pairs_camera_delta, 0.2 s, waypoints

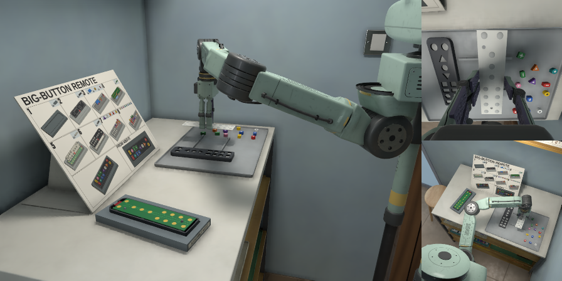R -8 -66 1175, 0 94 34, 28 -33 90, 49. Camera 419, 0 -94 -34

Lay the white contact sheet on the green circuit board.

position x=-12 y=+6 z=-53 rotation rx=-0.5 ry=+0.9 rz=+0.3 grip=-8
